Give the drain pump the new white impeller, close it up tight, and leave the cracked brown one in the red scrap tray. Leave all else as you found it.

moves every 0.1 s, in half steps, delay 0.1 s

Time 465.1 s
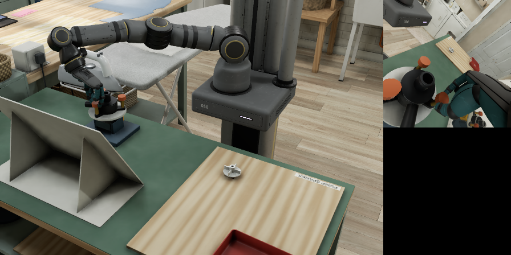C532 R427669554499600500583501445010t514525604i513557605m505538552e473629600

R500500500498550499500t500499500
R500500500498584499500t500498500i500502500e506474630
R502500501498610499500t500498500i500502500
R502498501499628497500
R504498502497634496500i501500500
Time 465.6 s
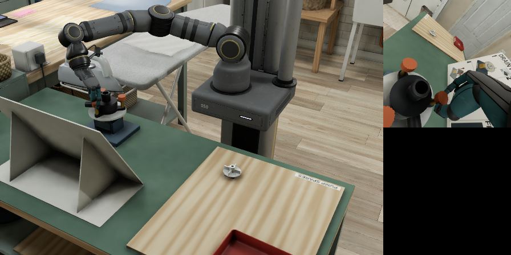C532 R427669553498600501538502408015t514522604i513560605m505538552e477622623

R504500502496636498500i500499500e569408582
R502502501496636498500
R502502501498638499500
R502504501498636499500
R500502500498632499500
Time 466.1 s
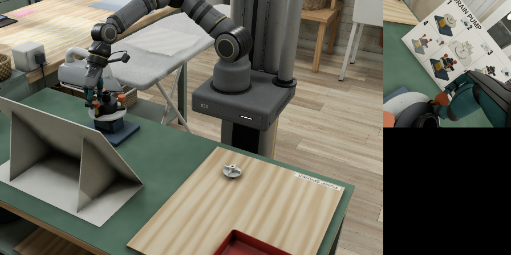C532 R427669554500600502452501412015t514521604i513559605m505538552e489603631

R497498501497628501500t500499500m500500501
R497494501497628501500m500499503e578438353
R496490498498630504500t501498500
R496490500500634504500
R494490499502636505500
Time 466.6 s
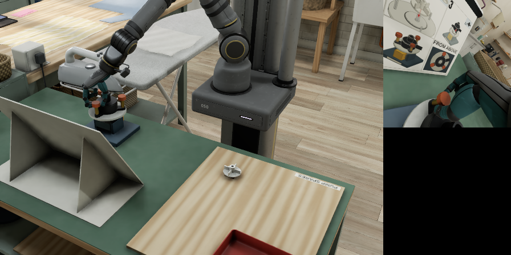C532 R428669554502600500400502496015t514520604i513559605m505537555e507583599

R496494500502636505500i500501500m500500502e465536430
R496498498503636504500m500500504
R498498499502638501500t499499500m500500505
R501500498502638501500m500500503
R501500498503638499500
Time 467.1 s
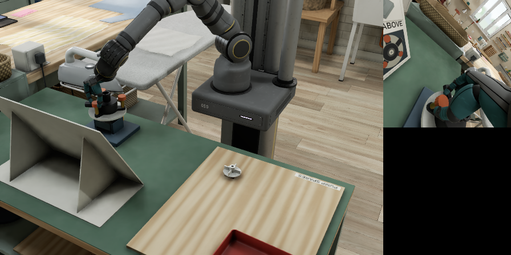C532 R427668554500600499442501582018t513518604i513560605m505536560e498593585

R504502497503636499500t500501500
R504502497501620498500m500500501
R504502497501596498500i499500500m500500502
R503500499501562498500
R503500499501532498500
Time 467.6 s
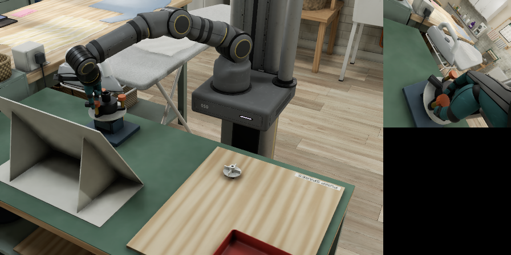C532 R427669554500600499516501599017t513519604i513560605m505536561e488611576

Rm500500501
hold
hold
Rt500503500i500495500
Rt500504500i500494500
Ri500494500
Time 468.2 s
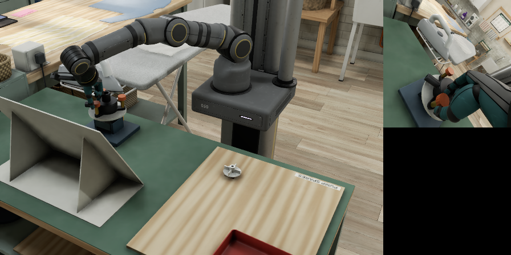C532 R427669554500600500525500597014t513520604i513558606m505536562e486617574

R499500502500498500500t500503501i500499500
Rt500501500i501496499
R500500500500494500500t500506498i501491497m500500499
R500498500500476500500t501511497i502486496m500500497
R500498500500452500500t501513496i502486496e519442520
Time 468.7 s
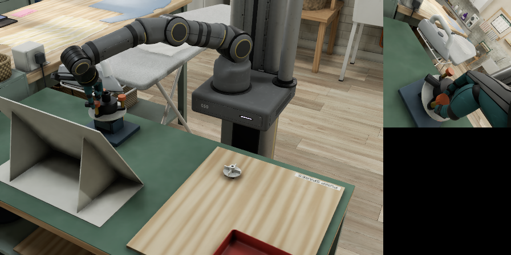C532 R427669554500600500524500597012t513522605i513556605m505536562e486616574

R500498500500418500500m500500497
R498498499499390502500m500500497
R499498502499374502500
R499498502500368500500t501513497m500500497
R499498502500366500500e559416571
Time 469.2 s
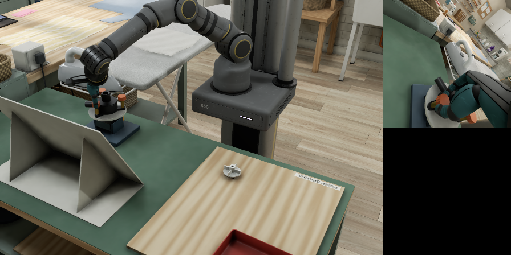C532 R427669554500600500456500590010t513522604i513554605m506536557e497595583

R500498500500366500500
R500498500500366500500m500500498
R500500500500366500500
R500500500500370500500
R499502502498374499500m500501499
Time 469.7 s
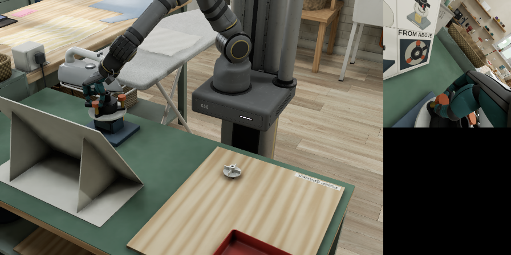C532 R427669553500600501401500512010t514522604i513554605m506537554e507583598

R499504502498378499500e469510601
R497504501498378499500
R497502501498376499500
R496498500496372498500
R496496500495368497500
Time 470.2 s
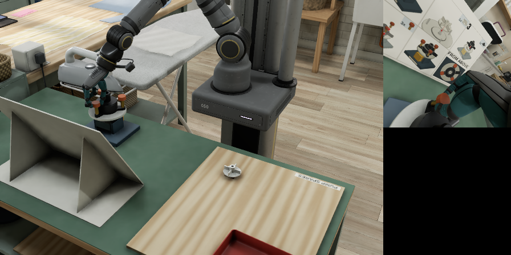C532 R428669553500600503430502429010t514524604i512555605m506537553e496592623

R495496502495366497500
R496498500495366496500t498512496i502486496m500500499
R497498501497366496500
R497500501497366496500
R497500501499366497500
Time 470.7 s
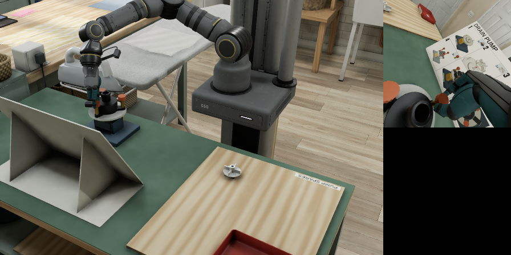C532 R427668553499600501510501401011t515523604i513554605m506537553e481616630

R497500501500378496500
R500500500502400496500
R502500501502434496500
R502500501501466498500t496510497
hold
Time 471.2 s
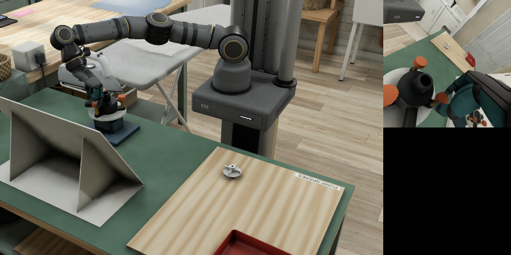C532 R427668553499600500582501442010t515524604i512556606m506537552e473628601

hold
hold
Rt498507498i502489497
R499500502501506498500t499502499i500497499
R499500502501524498500t500499500i500501500
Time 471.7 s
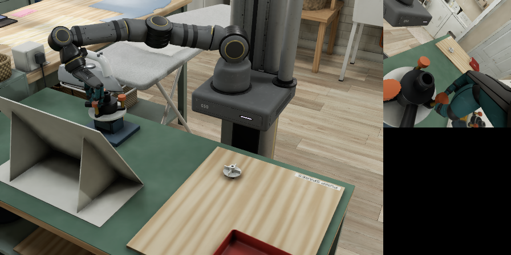C532 R427668553499600500583501444011t514524604i512556606m506537552e473628601

R499500502501550498500t500499500i500501500e498488581
R499500502499584497500t500498500i500501500
R501500503499612497500t500497500i500502500
R502500501497628496500t500497500i500503500
R504500502497636496500t500499500
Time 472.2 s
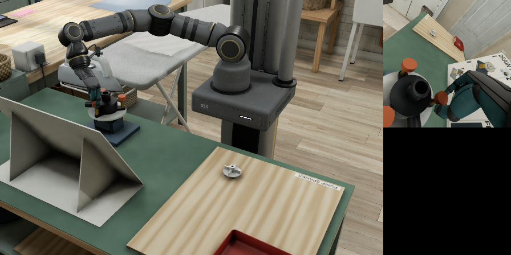C532 R427668553498600501538502408015t514521604i512560606m506537552e477621623

R504500502497638496500t499499500m500499504e571406579
R502502501496638498500m500500505
R502502501496638498500t499499501i500499500m500501506
R503504499496636498500t499499501m500500505
R502504501498632499500i500499499m500500504
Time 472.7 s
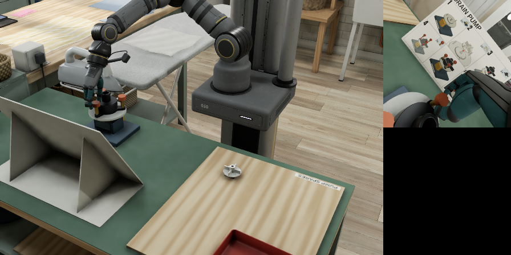C532 R427669554500600502444502417017t513519604i512561606m506537559e493596627

R499500502497626501500t500499500
R496492503497624501500m499500502
R496490500496626503500e550474387
R494490499498632504500e518498413
R494492499500636504500m500500501
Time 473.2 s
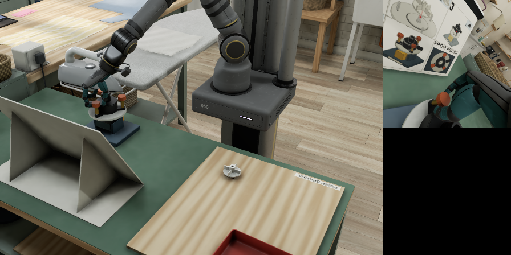C532 R428669554502600500400502494018t513518604i512560605m505537562e507583599

R496496500502638505500
R498498499503638504500
R500500500502638501500
R501502498502638501500
R501502498501638498500
